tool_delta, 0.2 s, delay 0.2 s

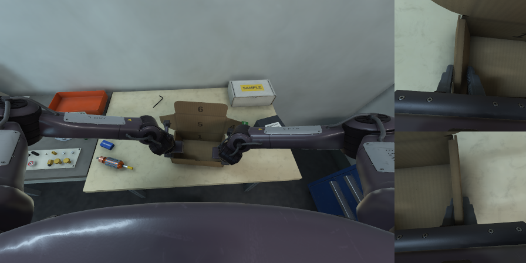R 121 702 307, 3 93 37, 100 0 -8, 9. L -102 681 328, 11 93 35, 99 -8 -10, 24. Base. Head 0 58. Camera 1503, 0 85 53, 100 0 0

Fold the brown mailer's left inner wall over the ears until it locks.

R496502508500502499497 L503493501509504500489 B500500500 E499500
